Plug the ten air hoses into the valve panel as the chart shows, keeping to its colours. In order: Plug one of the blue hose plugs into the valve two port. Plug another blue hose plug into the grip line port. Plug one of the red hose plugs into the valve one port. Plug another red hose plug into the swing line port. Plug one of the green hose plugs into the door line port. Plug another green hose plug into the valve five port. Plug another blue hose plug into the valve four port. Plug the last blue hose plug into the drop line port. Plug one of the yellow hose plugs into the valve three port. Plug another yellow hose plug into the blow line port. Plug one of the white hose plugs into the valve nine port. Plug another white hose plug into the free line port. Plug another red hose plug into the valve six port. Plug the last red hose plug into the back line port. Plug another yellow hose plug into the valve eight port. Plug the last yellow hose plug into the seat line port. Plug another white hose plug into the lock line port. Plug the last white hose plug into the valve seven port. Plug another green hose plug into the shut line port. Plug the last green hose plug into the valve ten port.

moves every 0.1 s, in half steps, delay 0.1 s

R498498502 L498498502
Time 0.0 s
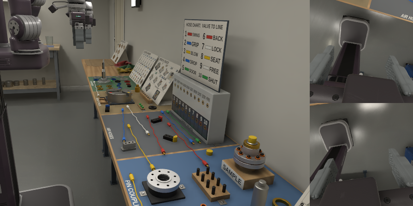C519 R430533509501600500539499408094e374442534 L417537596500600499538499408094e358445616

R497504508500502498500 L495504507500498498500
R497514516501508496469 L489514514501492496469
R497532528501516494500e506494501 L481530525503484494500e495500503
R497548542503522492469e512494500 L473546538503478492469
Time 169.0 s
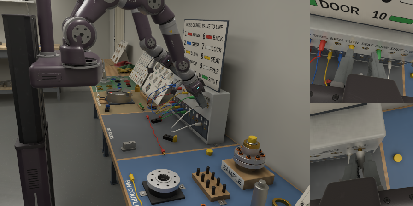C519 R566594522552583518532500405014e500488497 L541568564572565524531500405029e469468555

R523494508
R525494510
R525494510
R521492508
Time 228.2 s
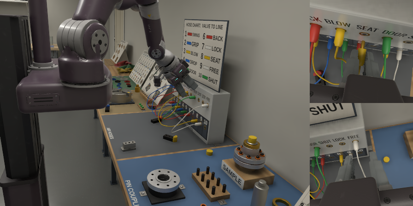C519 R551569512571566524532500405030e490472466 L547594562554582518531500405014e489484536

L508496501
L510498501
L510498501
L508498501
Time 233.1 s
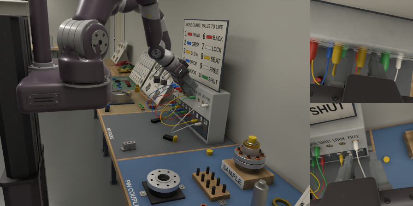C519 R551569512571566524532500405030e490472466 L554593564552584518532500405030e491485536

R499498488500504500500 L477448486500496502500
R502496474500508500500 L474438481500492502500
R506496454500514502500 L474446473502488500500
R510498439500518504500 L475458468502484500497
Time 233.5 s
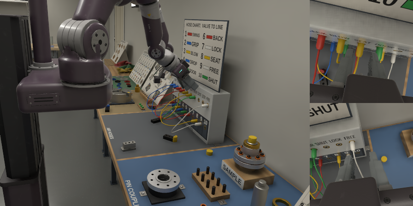C519 R551569507572567520527500404030e490471465 L549582561550584521537501407030e485475531

R513498423500524504500 L476468460500478500500
R515496409500528504500 L478476456500474500500
R518496399498532504500 L476482456500472500500
R520496393498536504500 L472482453500470500500
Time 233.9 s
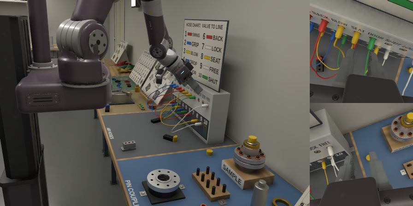C519 R554568489572569506508500400030e493467459 L545577552547584529553500415027e484468523

R518496389500536504500 L470478453502468500500
R517496387499536506500 L468478451502466500500
R515496387499536506500 L471480449500466500500
R517496387500538504500 L471480449500468500500
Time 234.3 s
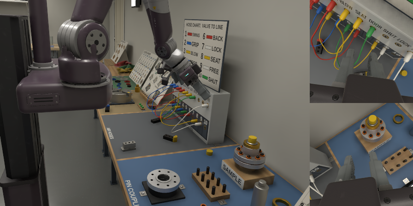C519 R558568466568572488482500402030e497464452 L539572542539583540571500430027e484462514

R516496393500536504500 L472480451502468500500
R515496401500534504500 L474480455502470500500
R510496417500528504500 L477484464500476500500
R506496440500520502500 L482490474500482500500
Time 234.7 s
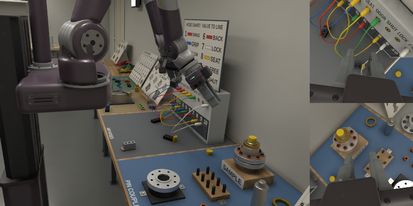C519 R562567446561574473460500408030e501462444 L533569533530583547584501446027e483459505

R503496466500512500500 L487494485500488500500
R501496486500506500500
hold
hold
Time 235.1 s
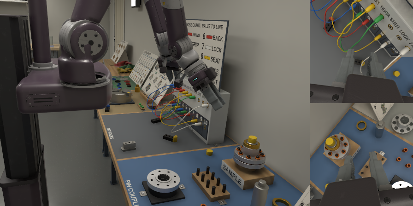C519 R563567441559575470455500411030e502462442 L532568531527583549587501450027e483459503

hold
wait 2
R496498502 L500498502
hold
hold
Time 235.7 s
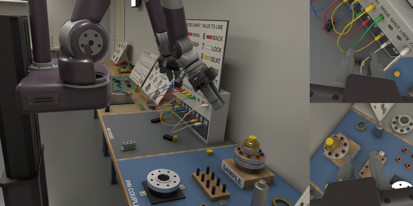C519 R562567441559575470455500411030e502462442 L532568531527583549587501450027e483459503

hold
hold
B500502500
B499506500
B498510500
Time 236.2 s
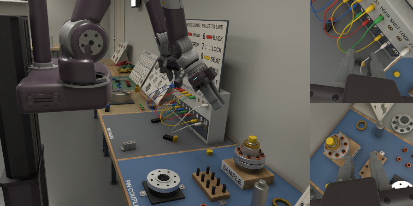C519 R562567442559575470455500411030e501462443 L532568531527583549587501450027e482459504

B498515500
B497519500
B496524500
B495528500
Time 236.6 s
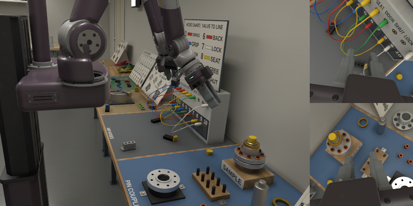C519 R559567448559575470455500411030e498462450 L529568537527583549587501450027e479459511

B495532500
B494535500
B494539500
B493543500
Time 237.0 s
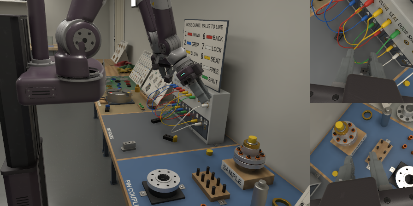C519 R553567460559575470455500411030e491462463 L523568550527583549587501450027e472459524

B492547500
B491550500
B491554500
B491557500
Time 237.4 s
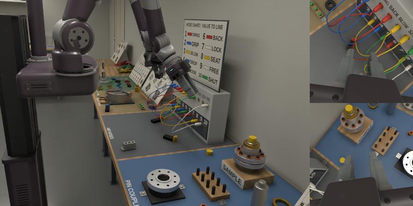C519 R543567478559575470455500411030e481462482 L513568568527583549587501450027e462459543

B490560500
B490562501
B490564501
B489567500
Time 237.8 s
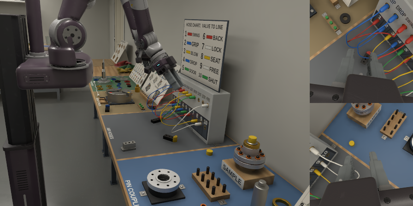C519 R531567502559575470455500411030e469462506 L501568591527583549587501451027e450459567

B488570500
B488571500
B488572500
B488574500
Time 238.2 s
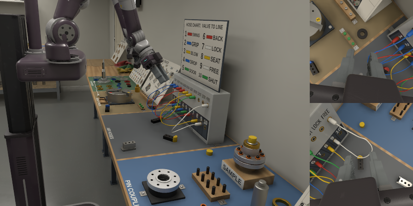C519 R517567528559575470455500411030e455462533 L487568618527583549587501450027e436459594

B488575500
B488576500
B487576500
B487577500
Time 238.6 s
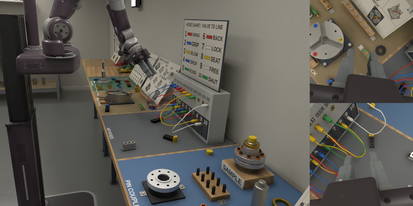C519 R502567557559575470455500411030e440462562 L472568647527583549587501451027e421459623

B487577501
B488576501
B488576500
B488576500
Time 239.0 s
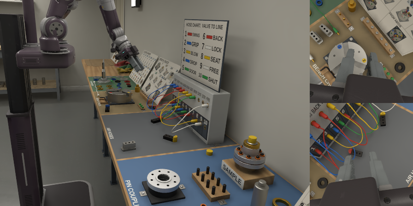C519 R487567587559575470455500411030e425462591 L457568676527583549587500451027e406459652

B487575500
B488573500
B488572500
B488570500
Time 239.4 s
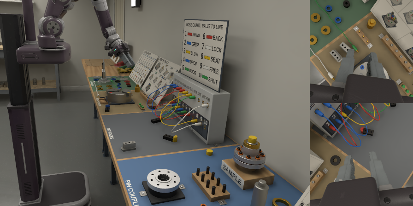C519 R472567615559575470455500411030e410462619 L442568705527583549587500451027e391459680

B489569500
B489567500
B489564500
B490561501
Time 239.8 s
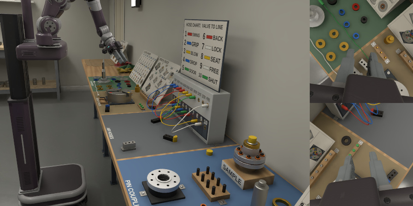C519 R459567641559575470455500411030e396462644 L429568731527583548587501451027e377459705

B491559501
B491556500
B491553500
B492550500
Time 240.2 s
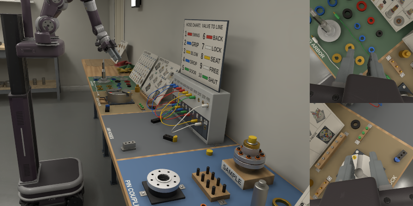C519 R447567663559575470455500411030e385462666 L417568753527583548587500451027e366459727

B492546500
B493542500
B494539500
B494535500
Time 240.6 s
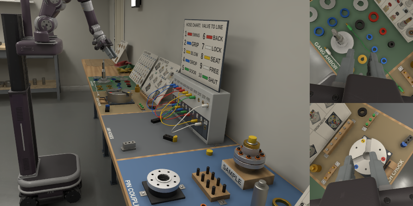C519 R438567680560575470455500411030e377462683 L408568770527583548587500451027e358459744

B495531500
B496526500
B496522500
B497518500
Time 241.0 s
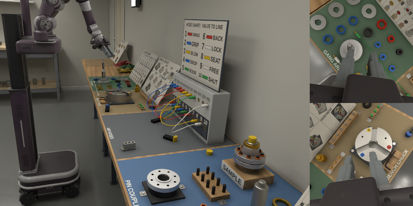C519 R432567692560575470455500411030e371462693 L402568781527583548587500451027e352459754

B498514500
B498510500
hold
hold
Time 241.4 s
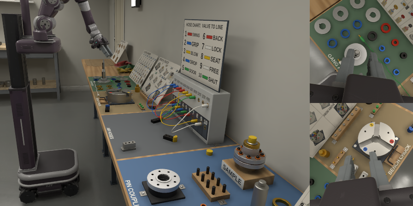C519 R430567697559575470455500411030e369462697 L399568786527583548587500451027e350459758

hold
hold
hold
hold
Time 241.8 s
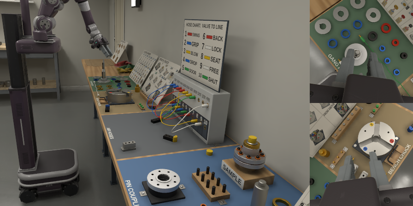C519 R430567696559575470455500411030e369462697 L400568785527583549587501451027e350459758

hold
R499506486500504500500 L489506513500496500500
R501516466500510502500 L481514526500490500500
R504530442502520502500 L469530545500482500500
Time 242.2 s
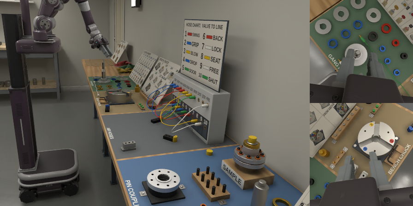C519 R430568694559575469453500412030e371463696 L398569788526583549588501453027e351460759

R503542424502528502500 L458544562500476498500
R498558419502530502500 L450560563502472498500
R490572423504532504500 L446572557502470500500
R478584436504534504500 L446582539500470500500
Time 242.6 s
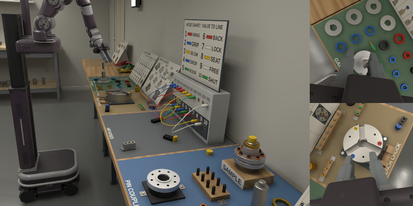C519 R430579679550577460437500422030e380471692 L390580800517583553595501469027e357468767

R470588453502534502500 L450588519500470498500
R462590480502534502500 L460590494502470498500
R453592503504534502500 L469590471502470500500
R447586529504534502500 L477584447502470500500
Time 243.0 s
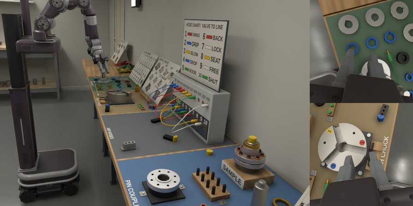C519 R424598671536579451420500441030e388487695 L381599803505582556600500491027e366485767

R445578545504534502500 L485578432500470498500
R446570559506532503500 L496570423500472498500
R450564563506528501500 L502564422500476500500
R463562553504520500500 L502562438500482500500
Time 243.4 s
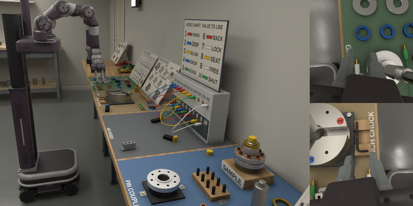C519 R414615681522581446408500462030e388501708 L379616788493582557599500513027e372501753

R477562534504514500500 L502560458498488498500
R488550517 L502550480498494498500
R495536506502502500500 L501536494
R498518502 L498518498
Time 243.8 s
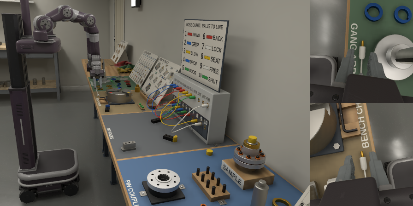C519 R409627688517582445405500470030e388512713 L379627781488582557598500521027e374512749

L498504500
L498498500
hold
R498500500 L498500502
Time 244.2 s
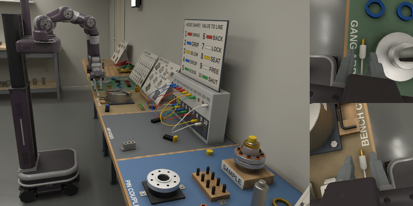C519 R409628688517582445405500470030e388513713 L379629780489582556598500520027e374513749

R500514502 L499514510
R500528504 L500528518
R500534504 L502534520500500502500
R498532504 L501534514
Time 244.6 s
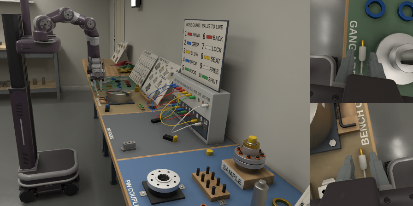C519 R409632688517582445405500470030e388518713 L379633783488582556598500520027e375518751

R498526502 L497528506
R498520500 L498518500
R498512500 L498510498
L498504500
